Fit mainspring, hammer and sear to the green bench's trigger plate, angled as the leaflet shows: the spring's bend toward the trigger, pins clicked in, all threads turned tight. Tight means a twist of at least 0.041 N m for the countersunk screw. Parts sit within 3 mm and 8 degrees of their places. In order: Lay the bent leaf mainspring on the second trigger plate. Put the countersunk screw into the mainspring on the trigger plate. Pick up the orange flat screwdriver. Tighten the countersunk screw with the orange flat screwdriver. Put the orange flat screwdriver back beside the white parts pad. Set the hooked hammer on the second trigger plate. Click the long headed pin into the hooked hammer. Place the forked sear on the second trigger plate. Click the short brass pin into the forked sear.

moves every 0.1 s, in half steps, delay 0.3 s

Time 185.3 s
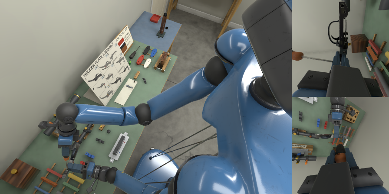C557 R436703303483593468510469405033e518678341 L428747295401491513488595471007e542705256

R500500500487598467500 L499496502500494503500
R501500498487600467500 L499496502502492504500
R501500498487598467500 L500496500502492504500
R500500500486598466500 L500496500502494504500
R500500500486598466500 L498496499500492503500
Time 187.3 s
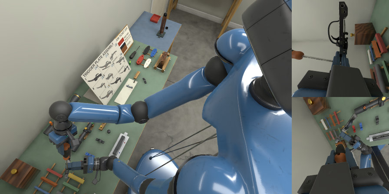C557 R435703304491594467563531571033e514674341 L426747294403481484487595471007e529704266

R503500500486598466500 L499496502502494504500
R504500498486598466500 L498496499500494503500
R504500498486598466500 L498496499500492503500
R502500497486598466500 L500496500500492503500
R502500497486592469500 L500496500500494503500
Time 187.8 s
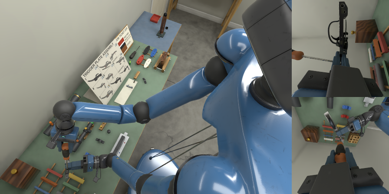C557 R435703304487593465598508484033e516676342 L426747294405480477486595471007e525703270

R501500498492556481500 L500496500500496503500
R501500498498518493500
hold
R501502498500500500500
R503500500
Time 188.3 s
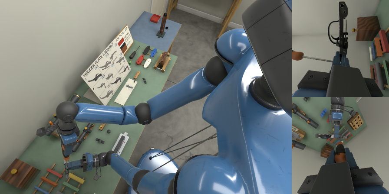C557 R436703304484593466555480419033e518678341 L425746294407478471487595471007e521701274

R503494502500494503500
R504488505500488503500
R500490503502484504500 L503500500500504500500
R499496502504476508500 L503502500500506497500
R498500499507444520500 L503500500500508497500
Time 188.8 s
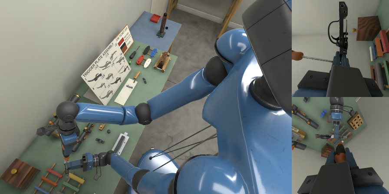C557 R436703304483593466556480420033e518678341 L425746294407478471486595471007e521701274

R498500499511410531500 L503498500500508497500
R500500500513396535500 L503498500498508499500
R500498500515392537500 L502498501500508500500
R502498501515392537500 L502498501501508498500
R502498501515392537500 L503498500500508497500
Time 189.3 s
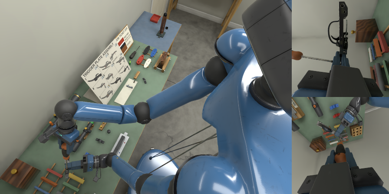C557 R435702304486592464592499460033e517677342 L426746294405480477487595471007e525703270

R500498500515392537500 L503500500500508497500
R500498500515392537500 L503500502500508497500
R500498500515392537500 L503498500498508499500
R498498499515390537500 L503498500498508499500
R498498499515390537500 L502500501500508497500
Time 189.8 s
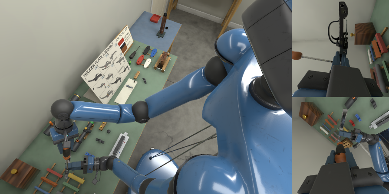C557 R435702304490593466575530559033e515674341 L426747294403482485487595471007e529704266

R500498497513392535500 L502498501501508498500
R502498497513392535500 L502498501501506498500
R501496498515392537500 L504498501500506497500
R501496498514392538500 L504498501498508499500
R502498497514392538500 L503498500498508499500
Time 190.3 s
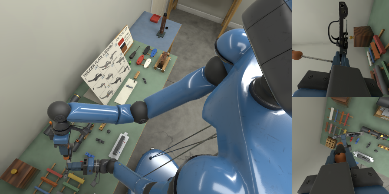C557 R435702304492595470475528593033e513672340 L426747295402484493487595471007e533705262

R504500498515392537500 L503500500500508497500
R506498499515392537500 L503498500500508497500
R506498499515392537500 L502498501500508497500
R504500501515392537500 L502498501500508497500
R504500501515392537500 L503498500500508500500
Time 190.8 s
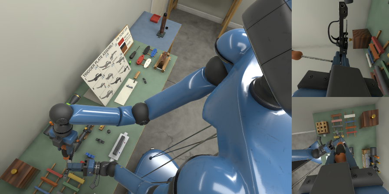C557 R435702303488595473403494524033e515674339 L427747295401487500487595471007e536705259

R504500501515392537500 L503498500500508500500
R506500502515390537500 L503500502500508497500
R506498502514390538500 L503500500500506497500
R505500504512392537500 L503498500500508497500
R504502505513400533500 L502498501500508497500
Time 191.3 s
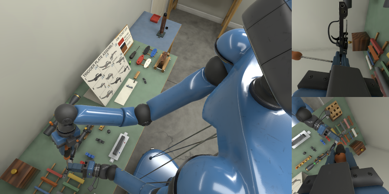C557 R436702304483594471438467428033e517677339 L427747295401489508487595471007e540705257

R504500505509438522500
hold
R500500500
R500498500500500500500 L503498500
hold
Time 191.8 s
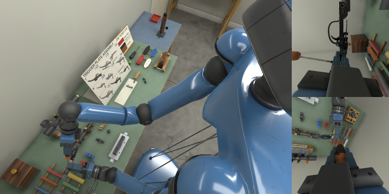C557 R437703305482593467518470406033e519679341 L428747295401491514488595471007e542705256

hold
hold
R497500498
R492500497500498500500
R494500498
R497502498
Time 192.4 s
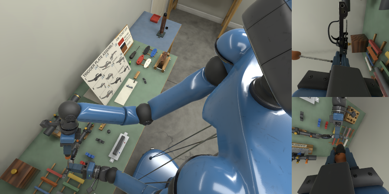C557 R437703305483593467518470406033e519679341 L428747295401491514488595471007e542705256

R497502498
R497498498
R496498499
R497498498
R503498500
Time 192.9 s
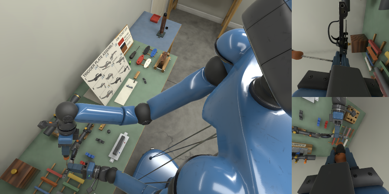C557 R435703304484593467519470406033e518678341 L428747295401492513488595471007e542705256

R507500500
R509502502
hold
R503500500
R498500496501500498500
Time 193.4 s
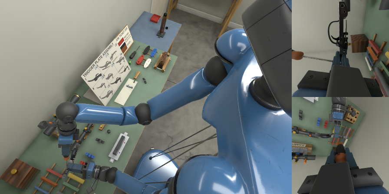C557 R436703304483593467519470406033e518678341 L428747295401491513488595471007e542705256

hold
hold
hold
hold
hold
